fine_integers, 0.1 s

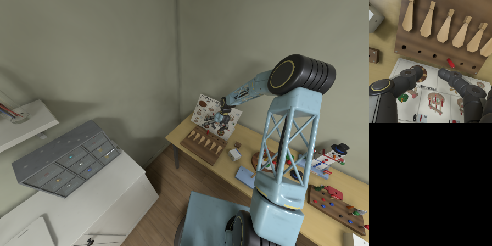R 739 121 967, 1 5 -100, 15 99 5, 28, tips 0 -27 176, 30 125 157, 0 25 178, -30 125 157. Base. Camera 17 224 1759, 66 17 -73, 25 -97 0
73875,12105,96653,2350,31224,816,2805,0,-2680,17560,3034,12482,15691,0,2455,17806,-3034,12493,15677,0,0,0

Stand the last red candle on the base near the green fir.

76480,17243,94134,2205,31154,857,2828,0,-2723,17549,3034,12486,15713,0,2468,17809,-3034,12522,15691,-1,0,-3
